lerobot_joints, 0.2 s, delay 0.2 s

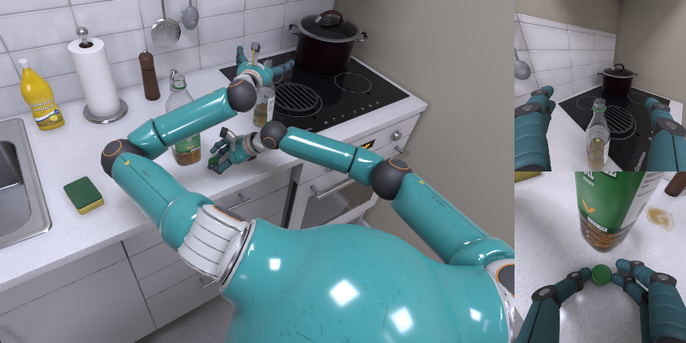R joints 101 -3 -68 58 77 -44 75, 445 372 21, 11 73 -68, 99 1 17, 30, tips 0 -21 146, 12 30 147, -12 22 147. L joints 60 73 -22 122 21 -62 152, 629 277 270, 99 -4 -10, -4 -100 -1, 126, tips 0 75 145, 12 -74 147, -12 -74 147. Torso joints 445. Camera -249 137 736, 69 10 -72, 21 -97 7
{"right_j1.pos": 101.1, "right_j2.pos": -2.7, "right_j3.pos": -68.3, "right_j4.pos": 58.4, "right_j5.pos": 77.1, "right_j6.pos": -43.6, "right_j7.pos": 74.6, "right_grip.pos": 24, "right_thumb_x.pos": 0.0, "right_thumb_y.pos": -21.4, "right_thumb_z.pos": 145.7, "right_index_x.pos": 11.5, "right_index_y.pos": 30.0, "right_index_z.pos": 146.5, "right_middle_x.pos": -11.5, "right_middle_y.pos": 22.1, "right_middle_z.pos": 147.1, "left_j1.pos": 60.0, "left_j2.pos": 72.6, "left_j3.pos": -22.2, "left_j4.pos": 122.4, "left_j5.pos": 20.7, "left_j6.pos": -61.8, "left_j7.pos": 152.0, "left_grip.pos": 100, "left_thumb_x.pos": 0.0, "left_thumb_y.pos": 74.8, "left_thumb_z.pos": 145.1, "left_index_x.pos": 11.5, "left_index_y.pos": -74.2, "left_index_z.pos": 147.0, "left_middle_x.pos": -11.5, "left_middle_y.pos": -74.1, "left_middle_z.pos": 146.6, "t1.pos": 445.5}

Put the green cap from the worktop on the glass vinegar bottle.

{"right_j1.pos": 100.9, "right_j2.pos": 1.1, "right_j3.pos": -68.1, "right_j4.pos": 64.1, "right_j5.pos": 76.0, "right_j6.pos": -44.9, "right_j7.pos": 77.3, "right_grip.pos": 12, "right_thumb_x.pos": 0.0, "right_thumb_y.pos": -16.9, "right_thumb_z.pos": 144.0, "right_index_x.pos": 11.5, "right_index_y.pos": 29.8, "right_index_z.pos": 146.5, "right_middle_x.pos": -11.5, "right_middle_y.pos": 17.2, "right_middle_z.pos": 146.2, "left_j1.pos": 60.1, "left_j2.pos": 72.6, "left_j3.pos": -22.2, "left_j4.pos": 122.4, "left_j5.pos": 20.7, "left_j6.pos": -61.9, "left_j7.pos": 152.0, "left_grip.pos": 84, "left_thumb_x.pos": 0.0, "left_thumb_y.pos": 61.8, "left_thumb_z.pos": 145.1, "left_index_x.pos": 11.5, "left_index_y.pos": -62.2, "left_index_z.pos": 146.0, "left_middle_x.pos": -11.5, "left_middle_y.pos": -60.9, "left_middle_z.pos": 146.8, "t1.pos": 445.5}
